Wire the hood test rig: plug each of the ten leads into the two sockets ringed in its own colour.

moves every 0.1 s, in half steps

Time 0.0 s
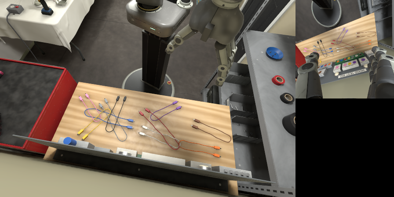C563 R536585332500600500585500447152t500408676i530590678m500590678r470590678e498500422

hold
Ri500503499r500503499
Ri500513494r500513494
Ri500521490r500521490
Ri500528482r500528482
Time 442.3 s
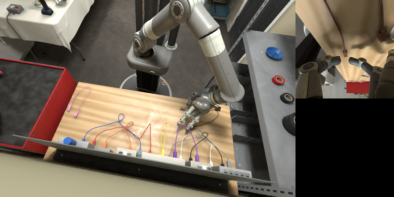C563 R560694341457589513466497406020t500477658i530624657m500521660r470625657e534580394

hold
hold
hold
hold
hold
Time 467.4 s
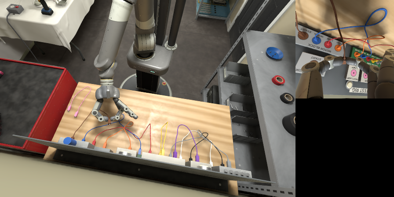C563 R453674311501558419597519515006t500484657i530620661m500513659r470626655e491563425

R465476473504556484500
R468476476510554483500
R471476479515552481500
R470476482519550488500
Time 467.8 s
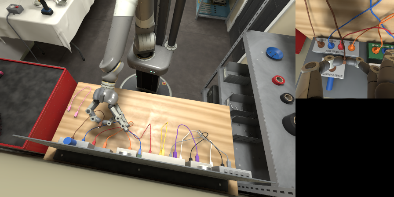C563 R445669307477565428597506475006t500484657i530620661m500513659r470626655e492562428

R470476484525546493500
R473478487527534494500
R478482490527518492500
R481484491526510488500
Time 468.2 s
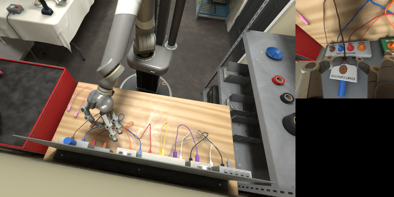C563 R439665305465579450587508452006t500484657i530620661m500513659r470626655e494563421

R481486491523502485500
R481488491516490483500e481506472
R479488492509484481500
R476486490505476480500
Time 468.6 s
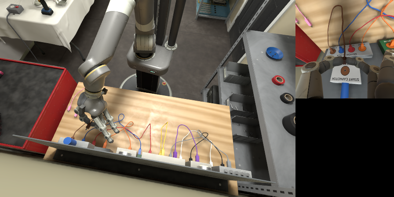C563 R435662304477588459590503457006t500484657i530620661m500513659r470626655e491564414

R476490482497468484500
R472492477491464490500
R476496476491464498500
R484502473493468504500
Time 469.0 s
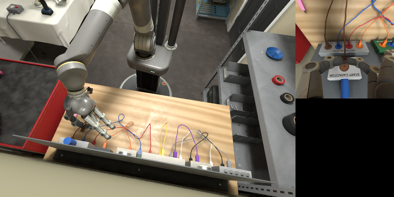C563 R430661299496588453598495481006t500484657i530620661m500513659r470626655e485566409

R493506481495482504500
hold
hold
hold
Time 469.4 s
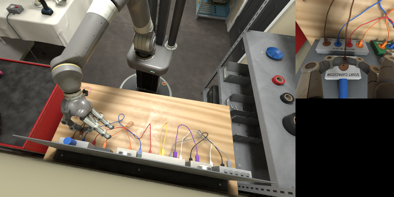C563 R430661297498587451599496489006t500484657i530620661m500513659r470626655e483567407

R500500500
hold
hold
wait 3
R500500492502498501500
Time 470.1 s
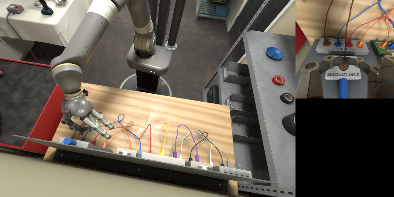C563 R430661297498587451599496489006t500484657i530620661m500513659r470626655e483567407

R498500486
R497500482
R497500484
R498500486
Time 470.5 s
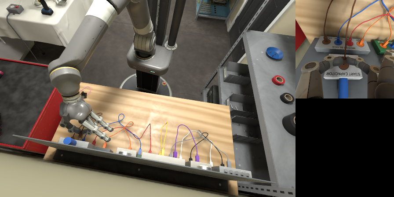C563 R429661293498588452599497490006t500484657i530620661m500513659r470626655e482568404

R499500488
R499500490
R499500488
R498500486
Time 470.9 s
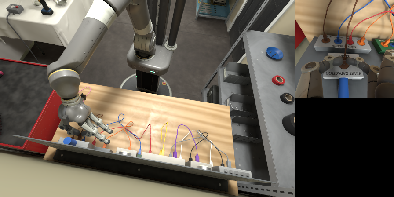C563 R429661291498588452599497490006t500484657i530620661m500513659r470626655e482569402

R497502484
R497504482
R498504480
R496504480
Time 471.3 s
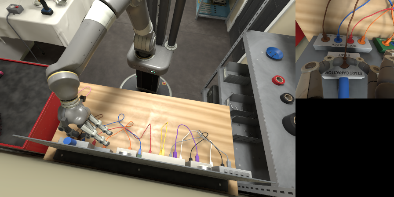C563 R428662290498588452599497490006t500484656i530620661m500513659r470626655e481570401

R496504478
hold
hold
R498502486
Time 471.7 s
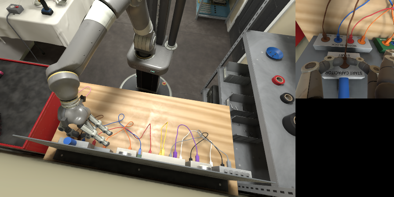C563 R428662290498587451599496489006t500484656i530620661m500514659r470626655e481570400

R500500494
R500500500
R501500504
R501500504
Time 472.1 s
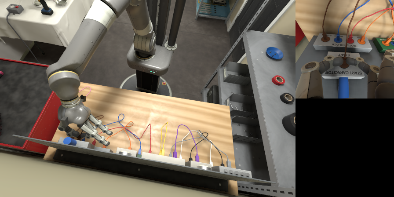C563 R429661290498587451599497490006t500484657i530620661m500513660r470626655e482569402

hold
hold
Rt500511494i500503498m500482490
Rt500500499i500501500m500499500
Rt500498500m500501500
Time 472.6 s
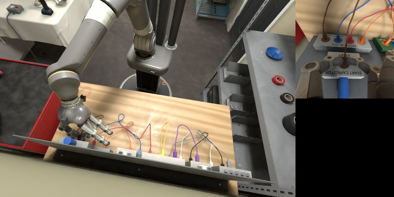C563 R429662290498587451599497490007t500483657i530621660m500513660r470626655e482569402

Rt500497500m500502500
Rt500497500m500503500
Rt500495500i500502498m500506500
Rt500495500i500504496m500506499r500499501
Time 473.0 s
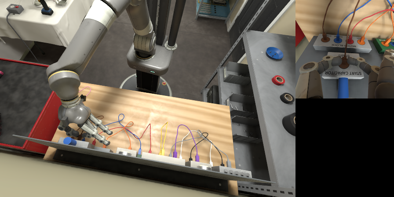C563 R429662290498588452599497490014t500480657i530619662m500517660r470626655e482569402

Rt500497501i500505495m500504500
Rt500499501i500505496m500501500
Ri500503497r500499501
Ri500504497
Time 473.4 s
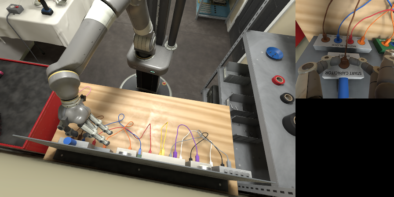C563 R429662290498587452599497490021t500477658i530620662m500521660r470625656e482569402

Ri500505496
Ri500505496
Ri500505496
hold
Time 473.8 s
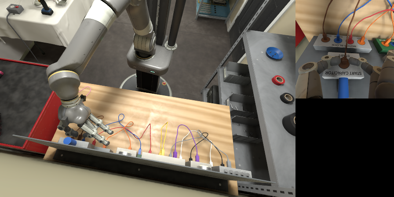C563 R429662290498587452599497490020t500477658i530623658m500521660r470625657e482569402

R501494512
R504484534i500501499
R501474562500502500500
R498472586502504499500
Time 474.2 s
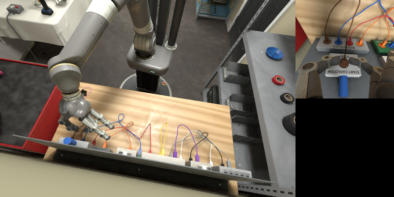C563 R429659298497587451599497489020t500477658i530624657m500521660r470625657e483567409

R491484598502506499500
R479500602502508499500
R468516599504510499500
R458530591504512499500
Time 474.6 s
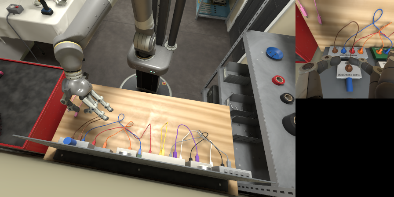C563 R425658320495588452599497483020t500477658i530625657m500521660r470625657e487563424

R447540576506514498500
R432548559506516498500
R426560534504516499500
R428570508504512499500
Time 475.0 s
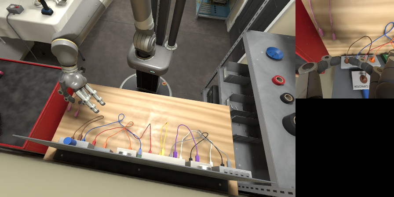C563 R411669333491589456596496472020t500477658i530625657m500521660r470625657e484563422

R440580494504508501500
R459594495502506501500e462524432
R479590498501504502500
R491574498
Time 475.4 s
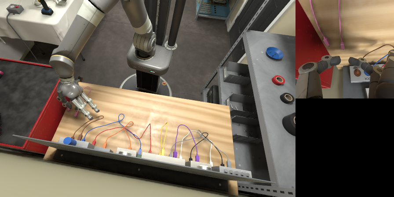C563 R401688332489590458595497468020t500477658i530625657m500521660r470625657e475569407

R498548501
R501520502
hold
hold
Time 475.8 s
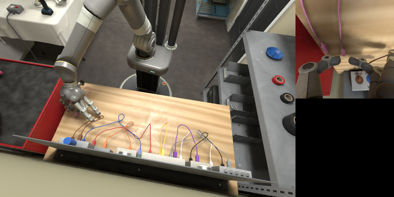C563 R401694332488590458595497468020t500477658i530625657m500521660r470625657e472570405

hold
hold
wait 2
R500512494492500500500
R501522489486498502500e468504513
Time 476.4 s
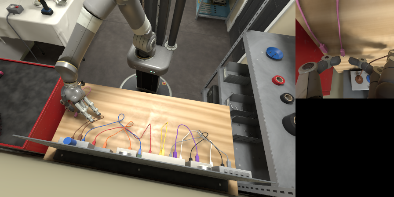C563 R401696331488588455595496468020t500477658i530625657m500521660r470625657e471570405

R499524490e467506514
R498520494e474506505
R503516495e482504501
R503510497e488502503
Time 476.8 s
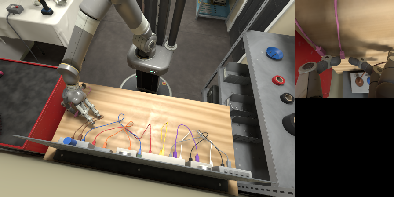C563 R400699330488587452595496469020t500478657i530625657m500521660r470625657e466571407

R510510499
R516508497
R520508496t500499502
R520508496e496500507
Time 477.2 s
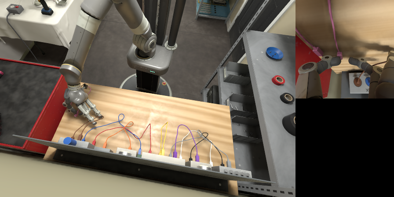C563 R403699329487587452595497469020t500478656i530625657m500521660r470625657e466571408

R514506498t500499503e493500510
R504502501e492500509
R500498508e495498512
R496496514e496498514
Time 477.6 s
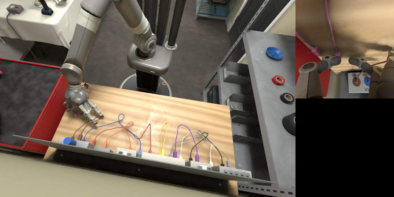C563 R404699330487587453595497469020t500478658i530625657m500521660r470625657e465570410

R495496512e495498512
R497498505
Rt500500499
hold
